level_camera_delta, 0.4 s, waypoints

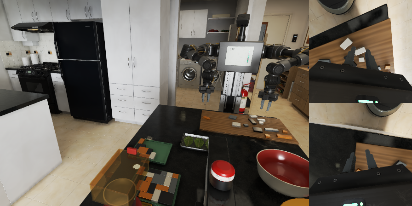R 412 486 1302, 0 100 1, 100 0 7, 30. L 799 487 1142, 0 100 1, 63 0 -78, 30. Base. Camera 1496, 0 36 93, 100 0 0

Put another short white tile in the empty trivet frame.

R501498503500500500500 L502498503500500500500 B567504578
